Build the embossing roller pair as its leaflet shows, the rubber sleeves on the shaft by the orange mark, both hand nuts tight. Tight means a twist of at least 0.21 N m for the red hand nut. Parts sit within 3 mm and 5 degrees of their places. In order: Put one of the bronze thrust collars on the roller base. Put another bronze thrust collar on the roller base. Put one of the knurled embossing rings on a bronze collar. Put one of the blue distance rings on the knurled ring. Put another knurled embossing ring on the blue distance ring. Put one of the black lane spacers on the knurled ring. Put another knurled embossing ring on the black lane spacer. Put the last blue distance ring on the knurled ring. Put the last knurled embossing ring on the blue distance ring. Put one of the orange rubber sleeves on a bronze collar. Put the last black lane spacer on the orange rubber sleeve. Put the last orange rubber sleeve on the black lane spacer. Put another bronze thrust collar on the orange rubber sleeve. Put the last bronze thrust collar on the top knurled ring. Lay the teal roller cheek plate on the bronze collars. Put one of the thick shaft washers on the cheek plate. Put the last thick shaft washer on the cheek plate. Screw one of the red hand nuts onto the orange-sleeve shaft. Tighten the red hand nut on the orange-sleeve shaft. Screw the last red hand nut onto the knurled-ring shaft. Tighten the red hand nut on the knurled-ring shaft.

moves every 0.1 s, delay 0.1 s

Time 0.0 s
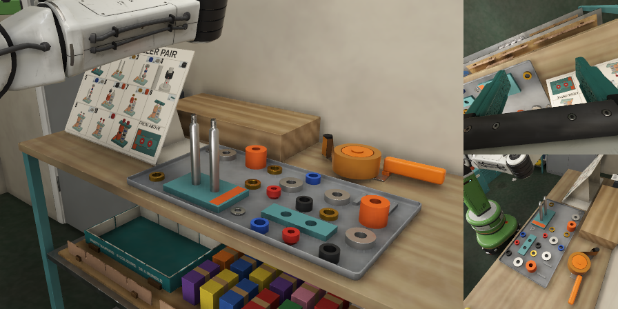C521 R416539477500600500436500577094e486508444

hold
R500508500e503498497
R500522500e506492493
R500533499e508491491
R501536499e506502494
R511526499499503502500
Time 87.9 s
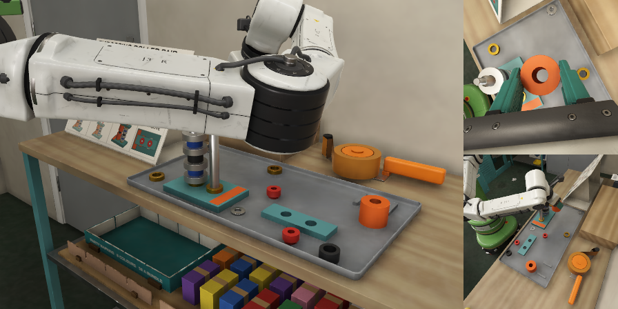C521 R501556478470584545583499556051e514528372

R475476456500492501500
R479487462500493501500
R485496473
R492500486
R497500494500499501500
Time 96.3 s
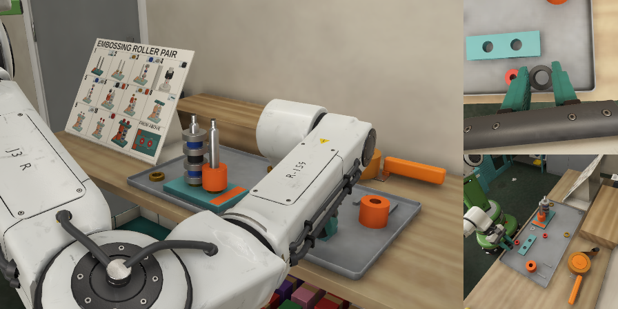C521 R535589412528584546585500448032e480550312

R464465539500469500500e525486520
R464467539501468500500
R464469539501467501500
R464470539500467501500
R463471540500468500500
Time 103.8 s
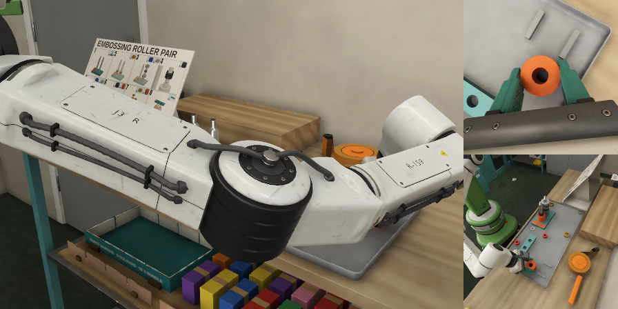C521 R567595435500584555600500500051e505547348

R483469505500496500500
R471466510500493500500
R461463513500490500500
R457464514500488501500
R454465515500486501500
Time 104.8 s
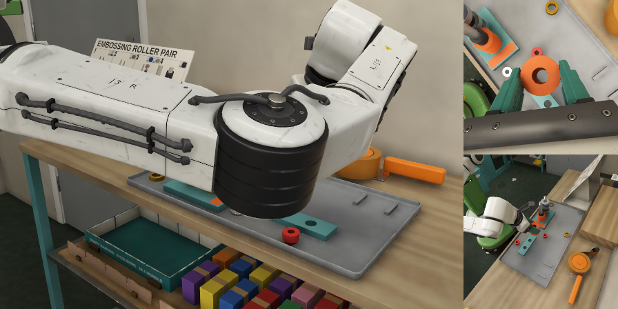C521 R526561449479584550592499539051e508532346

R449474517500485501500
R448476517501486501500
R447480517501488500500
R449485517500489500500
R458492514500492500500
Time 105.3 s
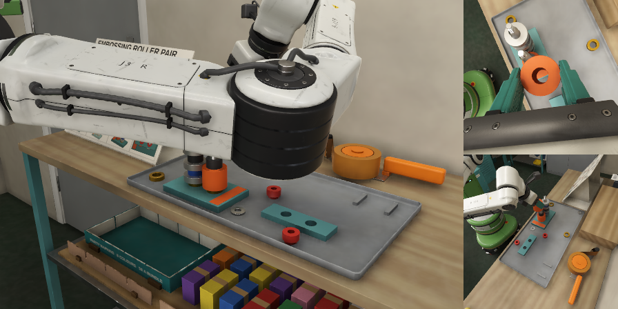C521 R499550459468584543580500560051e512527355

R470498510500495501500
R484500505
hold
hold
hold
R500507500
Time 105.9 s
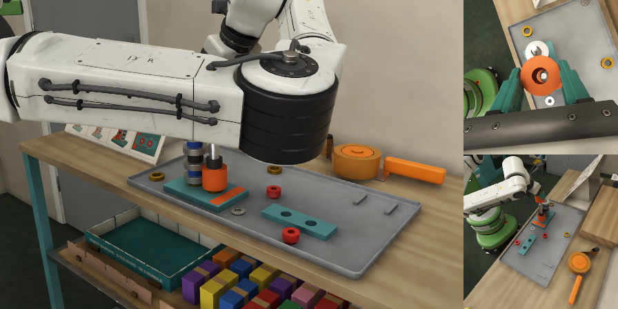C521 R491550462465584542577500563051e513527358

R499514500
R499518500
R500518500
R500518500
R500518500
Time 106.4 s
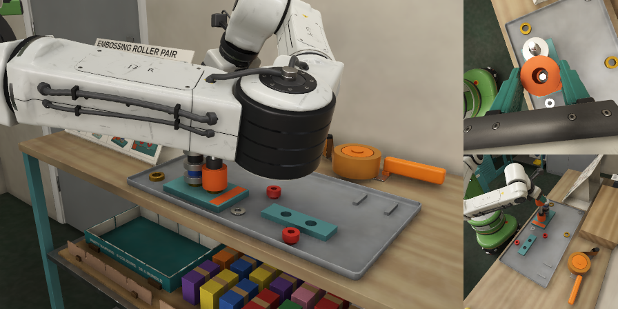C521 R491558462465584542577500563051e512532358

R500522500
R500526500
R500526500
R500522500
R500515500e496513500
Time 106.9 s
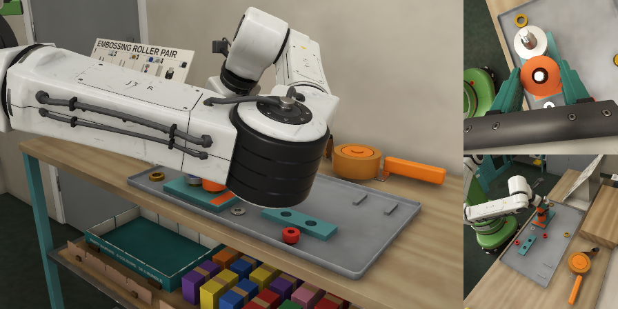C521 R491570462465584542577500563051e510540356

R500509500500499500514e497510500
R499505500500499500508
hold
hold
hold
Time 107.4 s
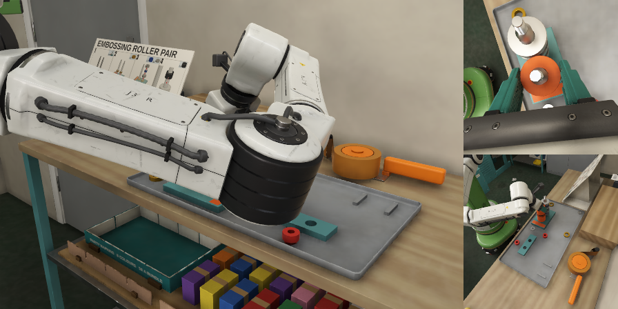C521 R491574462465584542577500564059e509542357

hold
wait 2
R500488500
R499475501500500499500
R490468506498500497500
R480469513494500495495
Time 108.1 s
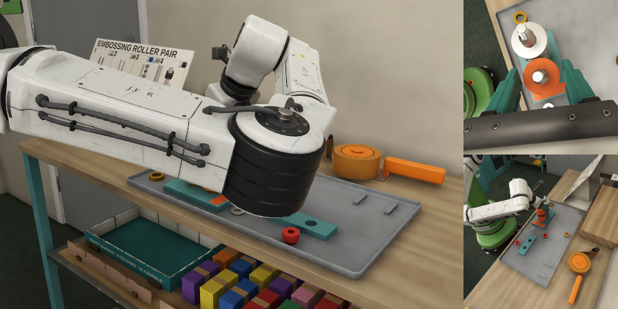C521 R490567462466584542577500564059e511536359

R467474522491500493500
R458482528489500491500
R454498531488500490505
R456515530487500489493
R463532525487500488500
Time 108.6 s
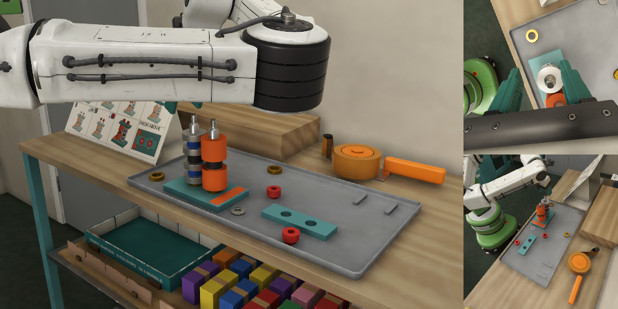C521 R471560476479595524577500564049e514516390

R471544520488500488500
R479552514488500490500
R485553510489500491500
R490544505493500493500
R494531503496499495500
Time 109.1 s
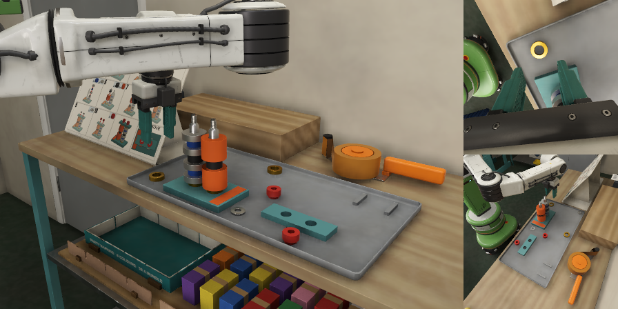C521 R459584484497600503577500564047e506518416

R498516501
hold
hold
hold
hold
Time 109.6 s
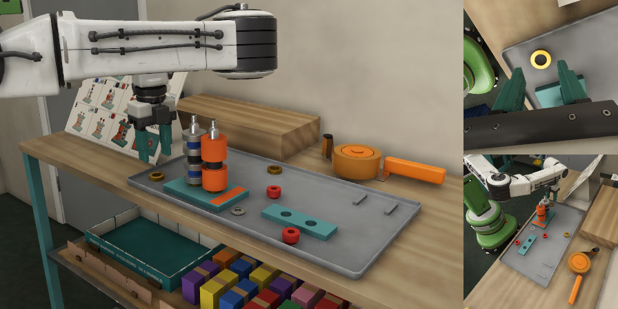C521 R458590485500600500576500565047e505520418

R500511500
R499523500
R499527500
R500523500
R500517500
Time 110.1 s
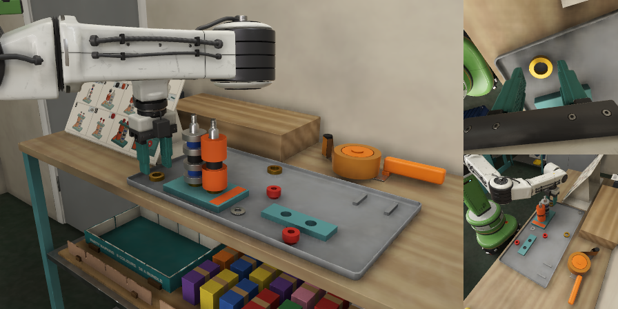C521 R458600485500600500576500565047e504525419

R500511500
R500505500
hold
hold
R499499500500501500477
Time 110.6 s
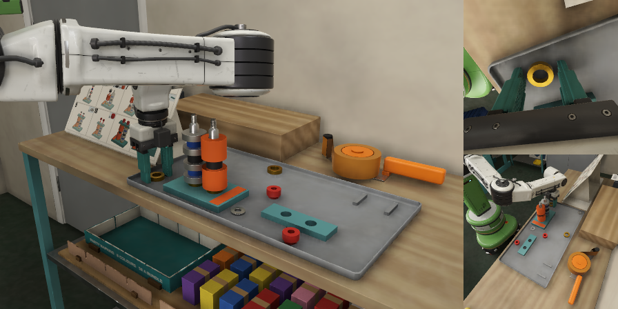C521 R458603485500600500576500565047e504527419

hold
hold
hold
hold
hold
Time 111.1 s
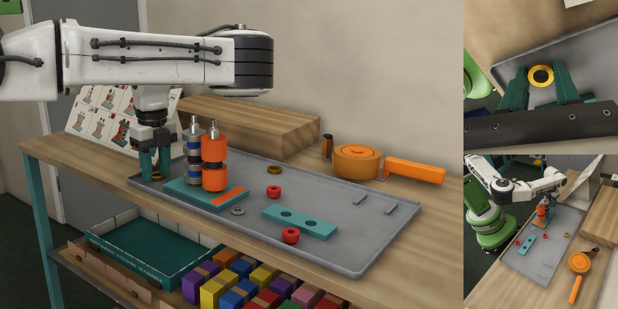C521 R458603485500600500577500564034e504527419

hold
hold
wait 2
R501487499
R502472499
R505457497e506479492
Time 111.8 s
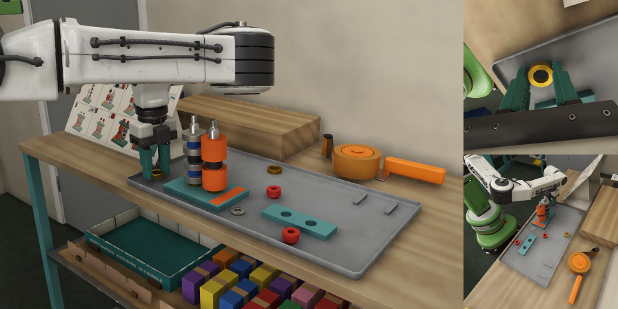C521 R458598485500600501577499564034e505523418

R509448494
R515444490
R519445487499500500500
R522448484
R526450482
